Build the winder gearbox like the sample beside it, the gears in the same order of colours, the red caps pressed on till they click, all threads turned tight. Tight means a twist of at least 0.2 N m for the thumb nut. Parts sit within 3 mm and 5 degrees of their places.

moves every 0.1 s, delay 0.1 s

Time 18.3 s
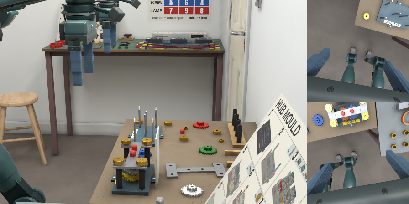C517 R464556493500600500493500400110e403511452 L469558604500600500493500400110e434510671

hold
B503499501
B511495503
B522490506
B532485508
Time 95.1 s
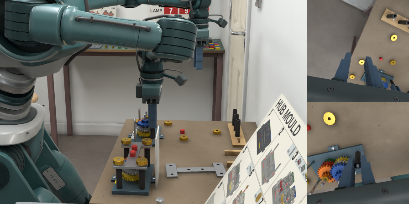C517 R503607551500600500491500400013e514533480 L540574607500600499508499400028e483517658

R500505500
R500502500500500500510
R500500500500500500507
hold
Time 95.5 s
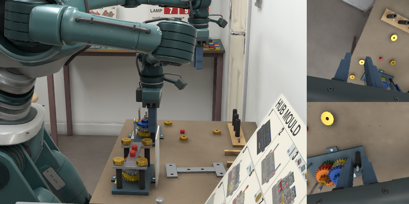C517 R503608551500600500491500400020e514534480 L540574607500600499508499400028e483517658

R500500500
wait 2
R500494500 L504503496500500500503
R500485500 L508507490
R501472499 L515513481
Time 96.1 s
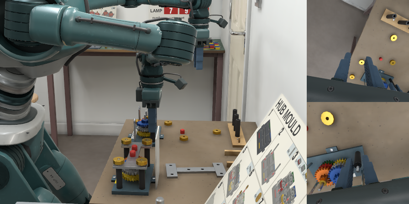C517 R503607551500600500491500400020e514533480 L540575606500600499508499400031e484518657

R503463495 L522519473
R510463483500499500500 L526523469
R517470471500498500500 L528524467500500500500
R522482462500498500500 L528524465
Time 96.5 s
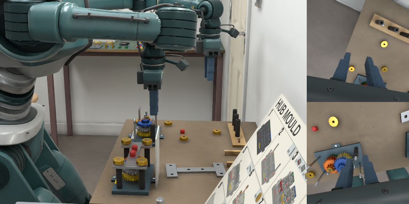C517 R505593548500600500492500400020e514525475 L549582595500600499508499400031e494521646

R525491458500498500500 L528524465
R525496457499497500500 L527523468
R526496456499497500500 L524520471
R526496456500497500500e481493463 L518515479
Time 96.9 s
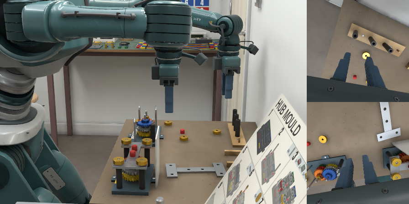C517 R517587528500600500496500400020e507521452 L563594579499600499508499400031e505529623

R526496457500497500500 L511509487
R524496459 L505504494
R522496463499498500500
R516497473
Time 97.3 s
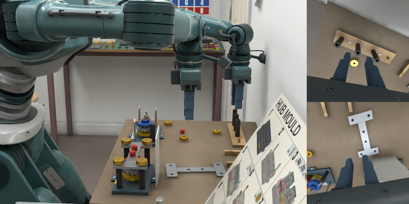C517 R528585509500600500500500400020e499519439 L567598574500600499508499400031e506530617

R510498484500499500500
R505499493
hold
hold
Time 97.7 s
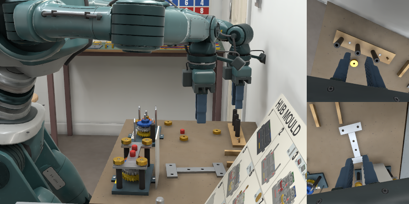C517 R532585503500600500501500400020e497519437 L567598574500600499508499400031e506530617

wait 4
R499500500
hold
hold
hold
L500503500
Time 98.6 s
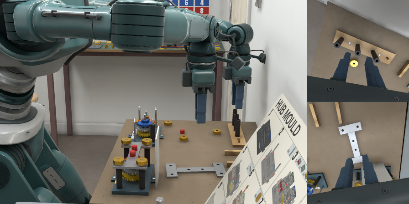C517 R531585503500600500501500400020e497519437 L567597574500600499508499400031e506530617

L500507500
L500512500
L500516500
L500518500
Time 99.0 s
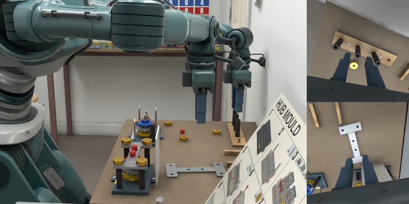C517 R531585503500600500501500400020e497519437 L567601574500600499508499400031e506532616

L501517500
L500513500
L500508500
L500503500
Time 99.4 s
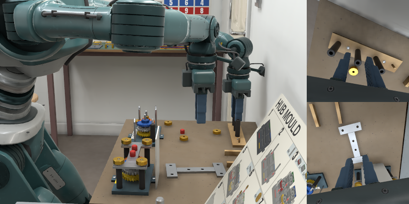C517 R531585503500600500501500400020e497519437 L567608574500600499508499400031e505535615

hold
L500500500500500500469
hold
hold
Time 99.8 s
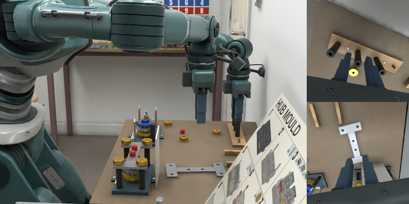C517 R531585503500600500501500400020e497519437 L567608574500600499508499400024e505536614

hold
hold
hold
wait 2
L500493500
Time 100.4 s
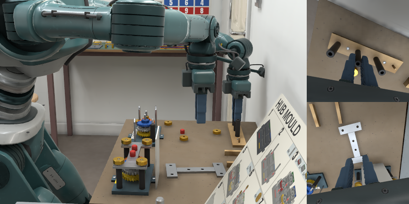C517 R531585503500600500501500400020e497519437 L567608574500600499508499400013e505536614

L499483500
L497468501
L491459501
L475463503
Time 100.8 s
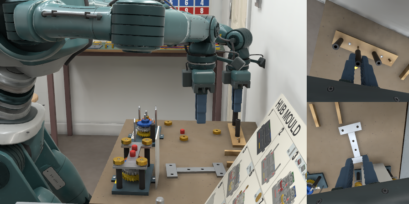C517 R531585503500600500501500400020e497519437 L566598574500600499508499400013e506532617

L459474505
L450486506500501501500
L446494506
L445498506500501501500e484493532
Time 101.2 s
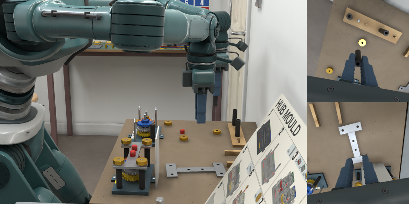C517 R531585503500600500501500400020e497519437 L545588577501600499507499400013e499524637

L444498507500501501500
L444497507500501501500
L445498506500501501500
L447498505500501501500
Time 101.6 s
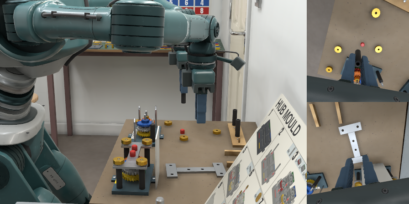C517 R531585503500600500501500400020e497520437 L520587580501600500506500400013e491522649

L452499505500501501500
L468505504
L484510502
L494508500
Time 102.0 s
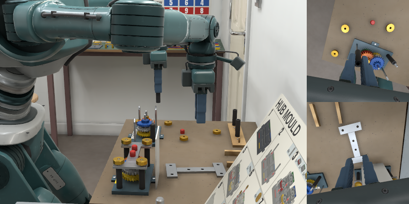C517 R531585503500600500501500400020e497520437 L505588581500600500505500400013e487523654

hold
hold
hold
L500501500
L500503501
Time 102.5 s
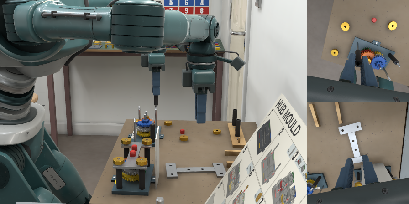C517 R531585503500600500501500400020e497520437 L505589581500600500505500400013e487524654

L500504501
L500505500
hold
L500502500
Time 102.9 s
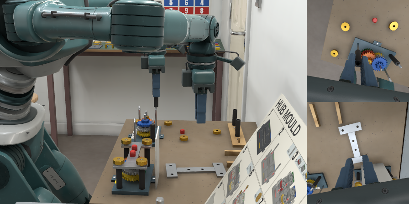C517 R531585503500600500501500400020e497520437 L505591581500600500505500400013e487524654

hold
hold
hold
L500506500
L500513500
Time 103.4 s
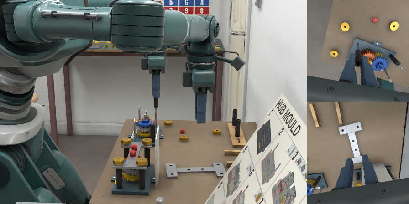C517 R531585503500600500501500400020e497520437 L505591582500600500505500400013e487525654

L500521500e502507497
L500526500
L500526500
L500523500
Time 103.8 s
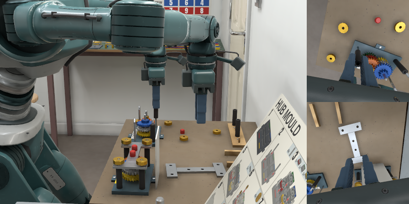C517 R531585503500600500501500400020e497520437 L505602581499600500505500400013e488530653

L500517500
L500510500
L500505500
L500502500500500500510
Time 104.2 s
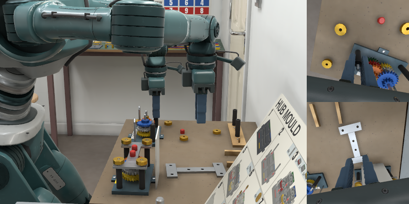C517 R531585503500600500501500400020e497520437 L505608581500600499505500400012e488532652

L500501500500500500508
hold
hold
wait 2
L500492500
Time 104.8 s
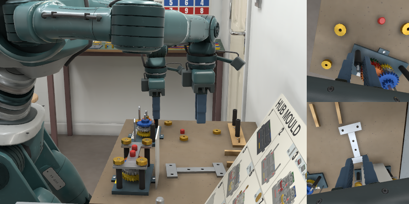C517 R531585503500600500501500400020e497520437 L505608581500600499505500400020e488532652

L501483500
L503470500
L509461501500501500510
L525469502500502500500
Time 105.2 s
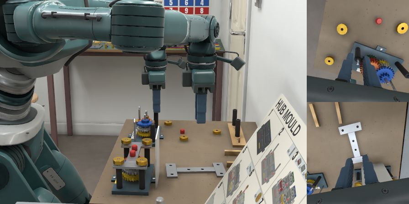C517 R531585503500600500501500400020e497520437 L506598581500600499505499400021e487526654

L542483504500503501500
L551496504500503501500
L553504504500503500500e513499484
L553507505501504499500
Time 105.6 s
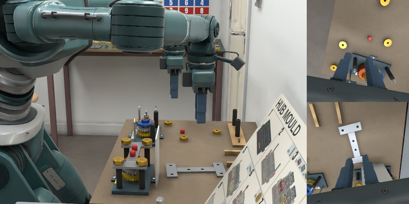C517 R531585503500600500501500400020e497520437 L525592583499600499500499400030e492524649

L554507505501504499500
L554508504500503500500
L554509504500503499500
L551508504500503499500
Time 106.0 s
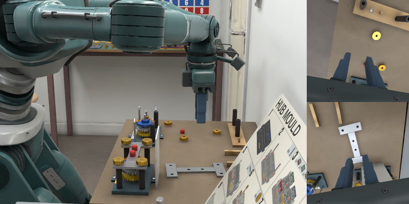C517 R531585503500600500501500400020e497520437 L549595585499600499495499400030e499527637

L547507504500503499500
L535505503
L521504502500501499500
L510503501
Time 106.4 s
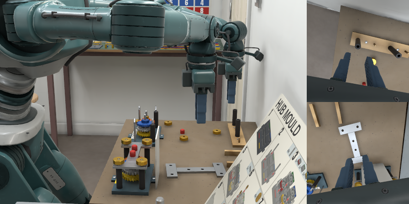C517 R531585503500600500501500400020e497520437 L566597586499600499492499400030e504530625

L503501500501501499500
hold
hold
L501504501
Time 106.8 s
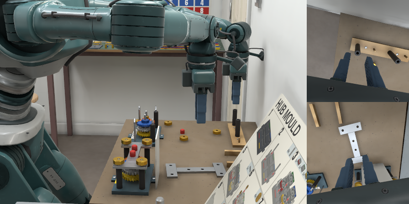C517 R531585503500600500501500400020e497520437 L568598586500600500491499400030e504530624

L501507501
L500512500
L500516500
L500517500
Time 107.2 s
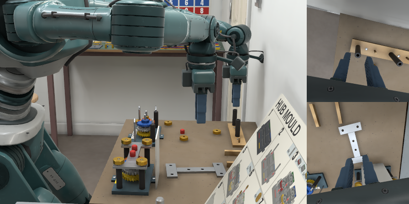C517 R531585503500600500501500400020e497520437 L568601586500600500491500400030e504531624

L500516500
L500512500
L500509500500499500470
hold
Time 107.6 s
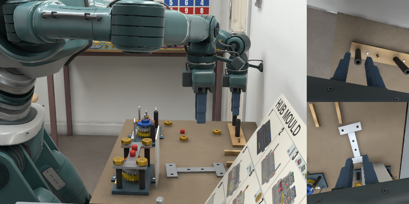C517 R531585503500600500501500400020e497520437 L568608586500600500491500400030e504535622

hold
hold
L500500500
hold
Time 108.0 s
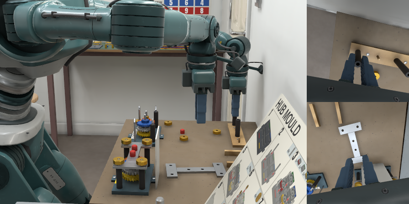C517 R531585503500600500501500400020e497520437 L568608586500600500492500400013e504535622

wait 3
L500493500
L500485500
L499473500
L494464500
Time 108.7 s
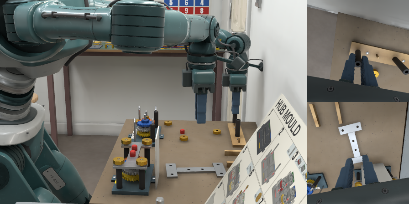C517 R531585503500600500501500400020e497520437 L568604586500600500491500400013e504532624

L481464499
L467471498
L457482498
L452493497
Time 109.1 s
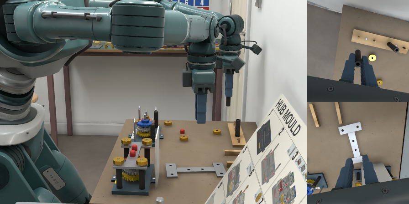C517 R531585503500600500501500400020e497520437 L558590586501600500491500400013e499525636

L450498497e484493529
L449499497e484493525
R500500500 L449499497
L450499497
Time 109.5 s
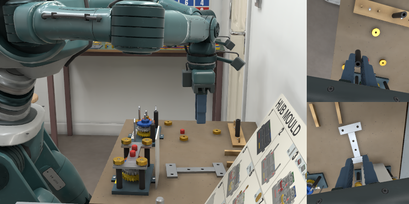C517 R531585503500600500501500400020e497520437 L535588585500600500491500400013e492522648

L449499497
L449498497
L450498497
L450499497
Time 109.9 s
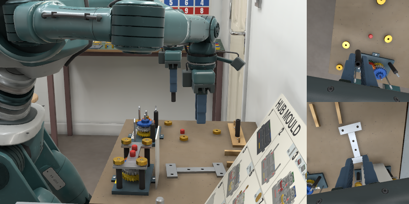C517 R531585503500600500501500400020e497520437 L516587584500600500491500400013e488522653

L453500497e493499508
L458501497e495499506
L473505498e499502502
L487509499
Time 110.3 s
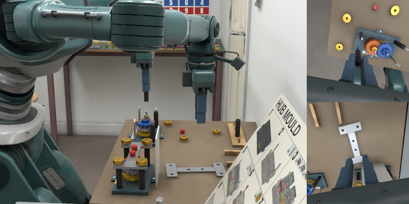C517 R531585503500600500501500400020e497520437 L494587583500600500491500400013e484522657

L495507500
hold
hold
hold
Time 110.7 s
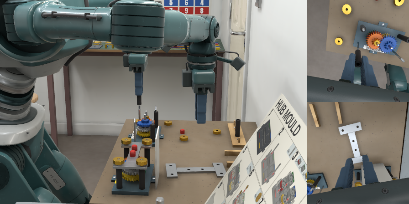C517 R531585503500600500501500400020e497520437 L492589583499600500491500400013e484523657

L501501499
L501503499
L501504500499500500500
L500504500
L500504500
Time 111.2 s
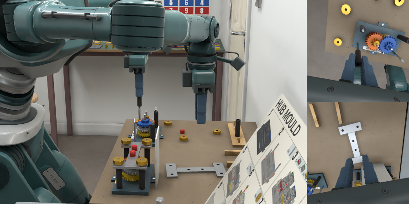C517 R531585503500600500501500400020e497520437 L492591583499600499492499400013e484524657

hold
hold
hold
L500506500
L500513500
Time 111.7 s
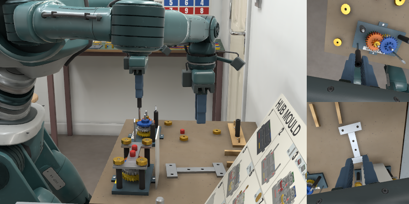C517 R531585503500600500501500400020e497520437 L492591583499600499492499400013e484524657

L501521500
L500529500
L500528500
L500522500500500499500
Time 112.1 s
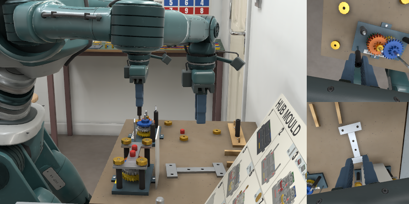C517 R531585503500600500501500400020e497520437 L492602583499600499492499400013e485531656

L501517500
L501511500
L501505500
L501502500500500500510
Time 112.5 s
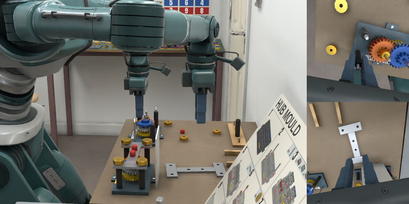C517 R531585503500600500501500400020e497520437 L492608583500600499492499400013e485534655

L501500500500500500507
hold
hold
L500500500
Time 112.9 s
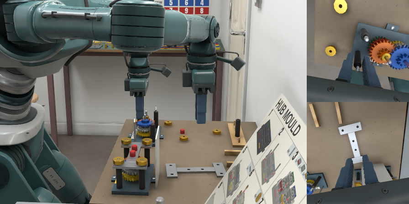C517 R531585503500600500501500400020e497520437 L492608582500600499492499400020e485534655

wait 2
L500493500
L500483499
L503469499
L509460498500500500510e503475499
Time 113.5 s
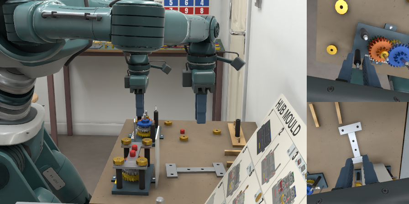C517 R531585503500600500501500400020e497520437 L492603582500600499492499400020e485530656

L525468493
L541482488
L550495486
L552502485
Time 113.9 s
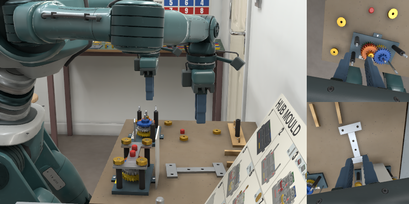C517 R531585503500600500501500400020e497520437 L506591579500600499492499400030e490524650

L552506485
L553507485
L553507485
L553506486
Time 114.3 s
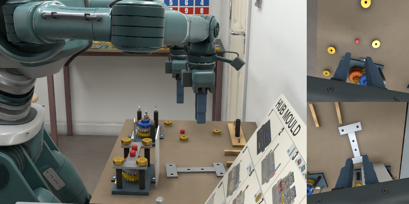C517 R531585503500600500501500400020e497520437 L529593572499600499492499400030e499526638

L553506486
L553507485
L551507486
L546506487
